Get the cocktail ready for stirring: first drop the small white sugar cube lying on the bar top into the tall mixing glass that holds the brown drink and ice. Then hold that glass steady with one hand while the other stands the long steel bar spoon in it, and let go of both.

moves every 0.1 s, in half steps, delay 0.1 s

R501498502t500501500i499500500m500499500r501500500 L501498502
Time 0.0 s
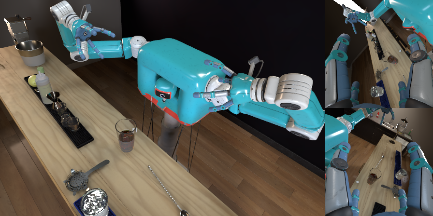C541 R443589443575533442433536435126t500427623i572500623m500572623r428500623e399632513 L541586380429539558566510574126t500573623i573500623m500427623r427500623e627612376

R506504500502504499500t500509500i491500500m500491500r509500500
R515516499506510500500t500512500i488500500m500488500r512500500
R525532500511516501500t500511500i489500500m500489500r511500500
R534548499515522499500t500508499i490500499m500490499r510500499
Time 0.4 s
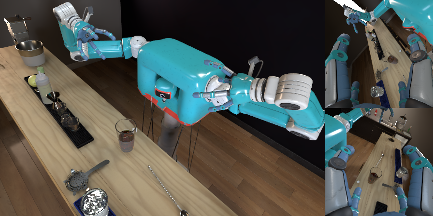C541 R446593442570536439429539441110t500438623i561500624m500561624r439500624e398633516 L541586380429539558566510574126t500573623i573500623m500427623r427500623e627612376

R537558498519528500500t500506500i490500500m500490500r510500500
R541564497519528500500t500505500i489500500m500489500r511500500
R542568494519528500500t500506500i488500500m500488500r512500500
R542572494519528500500t500507500i489500500m500489500r511500500
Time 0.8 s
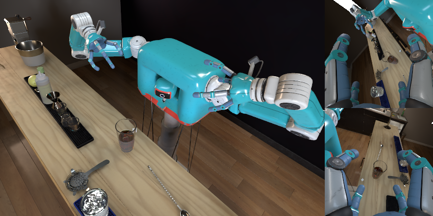C541 R454608441557545431419546463091t500445623i550500623m500550623r450500623e397633523 L541586380429539558566510574126t500573623i573500623m500427623r427500623e627612376

R540574495519528500500t500508500i489500500m500489500r511500500
R540576495519528500500t500508500i488500500m500488500r512500500
R540576493519528500500t500508500i488500500m500488500r512500500
R541578491518528498500t500508500i488500500m500488500r512500500
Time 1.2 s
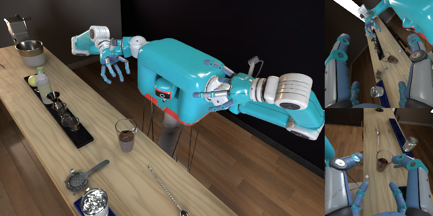C541 R463625439542555428414549488069t500455623i537500624m500537624r463500624e397631524 L541586380429539558566510574126t500573623i573500623m500427623r427500623e627612376

R541580489518528498500t500511500i494500500m500494500r506500500
R538582487519528500500t500512500i495500500m500495500r505500500e510520436
R532572489515524501500t500512500e528582411
R525554492511518501500t500503499i492500498m500492498r508500498e550636403
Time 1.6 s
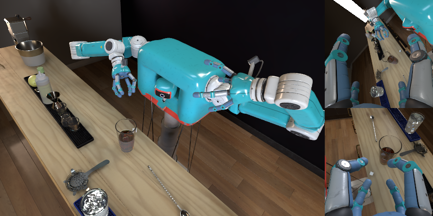C541 R471643437528565429414549512049t500468623i530500623m500530623r470500623e400639509 L541586380429539558566510574126t500573623i573500623m500427623r427500623e627612376

R518542492510516499500t500503500i498500500m500498500r501500500e568640412
R516538492511516501500t500502500e574614429
R520552489513520500500e586606442
R527568485515526501500r499500500e599606450
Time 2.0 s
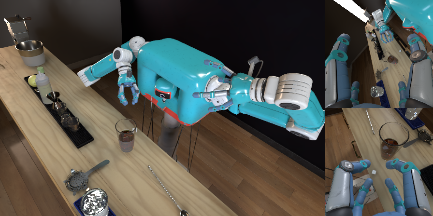C541 R474654434519570432417549527043t500471623i527500623m500527623r472500623e416666493 L541586380429539558566510574126t500573623i573500623m500427623r427500623e627612376

R528578482517526501500i501500500m500501500e599594467
R527578480517526501500e586576486
R501498502500500500500
hold
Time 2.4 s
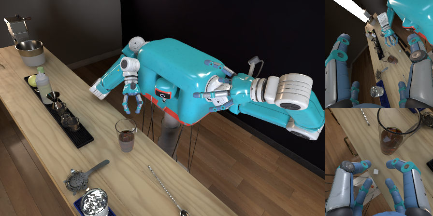C541 R477663432512575435419546538043t500472623i528500623m500528623r472500623e426675489 L542587380429539558566510574126t500573623i573500623m500427623r427500623e627612376

hold
hold
hold
hold
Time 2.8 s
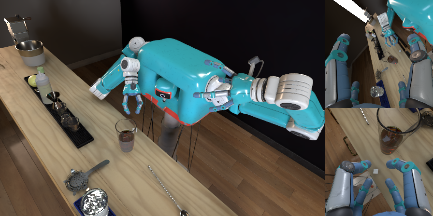C541 R477663432511575435419545538043t500472623i528500623m500528623r472500623e426675489 L542586380429539558566510574126t500573623i573500623m500427623r427500623e627612376

L500496500
Re501500508 L500490500e496502493
R500498500e501496515 L500482500e492500488
Re499494521 L501476502e491496486
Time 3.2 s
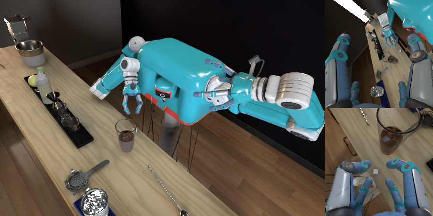C541 R477663432512575435420546538043t500472623i528500623m500528623r472500623e427675491 L541585380429539558566510574126t500573623i573500623m500427623r427500623e626612374

R501500502e498490526 L503472503e491492486
Re499488528 L503466501e489490485
Re500486532 L501462502e486486484
Re501484534 L501460502e484486482
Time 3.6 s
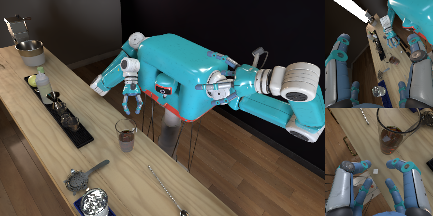C541 R477663432512575435420546538043t500472623i528500623m500528623r472500623e427672496 L541578380429539558566510574126t500573623i573500623m500427623r427500623e623609371

R501498502e501482534 L503458501e483486480
Re502482533 L503458501e479486480
Re504480532 L503458501e479486480
Re504480532 L503462501e477490480
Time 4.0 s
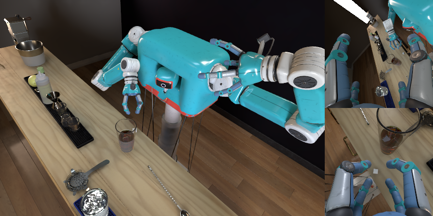C541 R477663432511575435419545538043t500472623i528500623m500528623r472500623e427668503 L541569380429539558566510574126t500573623i573500623m500427623r427500623e619605367

R501496502e503480528 L502466499e475492481
Re503484522 L502470499e473496482
Re502486518 L503474501e473500482
L501480502e471506482
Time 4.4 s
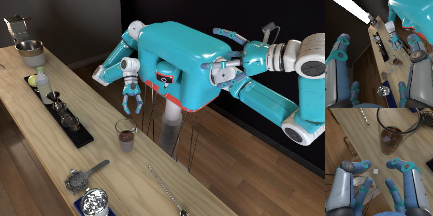C541 R477663432511575435419545538043t500472623i528500623m500528623r472500623e428664508 L541563380429539558566510574126t500573623i573500623m500427623r427500623e613604363

R500496500 L501488502e472510484
Le479510488
hold
hold
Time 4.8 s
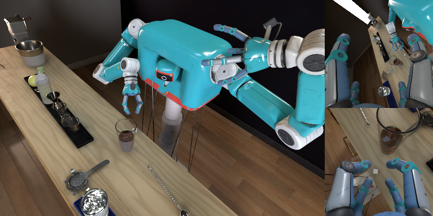C541 R476663432511575435419545538043t500472623i528500623m500528623r472500623e428663509 L541562380429540558567510574126t500573623i573500623m500427623r427500623e608605360

R506508494e521518501 L503496501
R510524486502502499500e543534503
R515538480504506499500e559544506
R516544478504508499500e568546509
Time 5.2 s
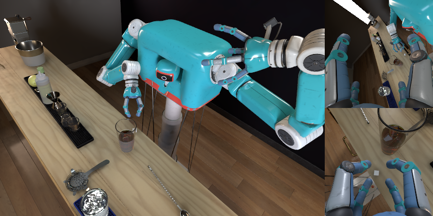C541 R478668430511576436421545540043t500472623i528500623m500528623r472500623e436670510 L541561380429540558567510574126t500573623i573500623m500427623r427500623e608605360

R515546480504508499500e568540514
R510542486504506501500e557532515
R506534492503506501500e545524515
R503524497502506499500e530516513
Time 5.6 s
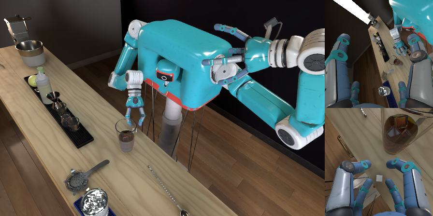C541 R480678426508578437423544546043t500472623i528500623m500528623r472500623e448677512 L541561380429540558567510574126t500573623i573500623m500427623r427500623e608605360

R502512499e515508508
hold
hold
hold
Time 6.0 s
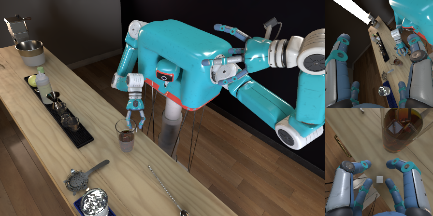C541 R480680426507578438424544547043t500472623i528500623m500528623r472500623e450678513 L541561380429540558567510574126t500573623i573500623m500427623r427500623e608605360

hold
hold
R503496501
R503494501
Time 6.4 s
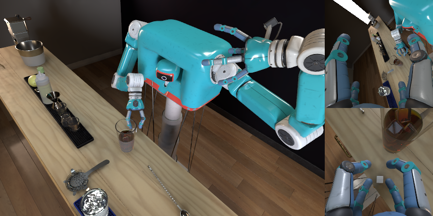C541 R481679426507578438424544547043t500472623i528500623m500528623r472500623e450678513 L541561380429540558567510574126t500573623i573500623m500427623r427500623e608605360

hold
hold
hold
R501500502
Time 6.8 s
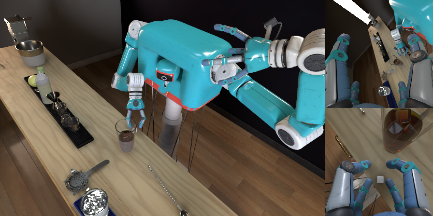C541 R481679426507578438424544547043t500472623i528500623m500528623r472500623e450678513 L541561380429540558567510574126t500573623i573500623m500427623r427500623e608605360

R498504501500502500500e515506508
R498508501500504500500e525510511
R500508500500506500500e526510508
R498510501e520508508
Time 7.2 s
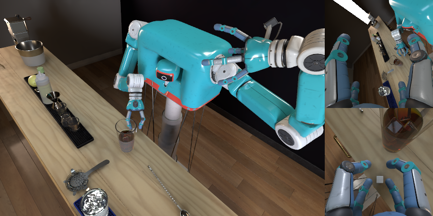C541 R480681426505578438425544549043t500472623i528500623m500528623r472500623e454679515 L541561380429540558567510574126t500573623i573500623m500427623r427500623e608605360

R498510501500504500500
R501508502
R501508502
R501508502
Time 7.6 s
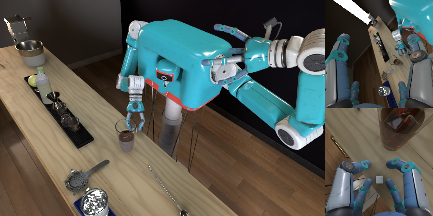C541 R480683426504578438426545550043t500472623i528500623m500528623r472500623e456680517 L541561380429540558567510574126t500573623i573500623m500427623r427500623e608605360

R500506500
R500504500
R501504502
R501506502
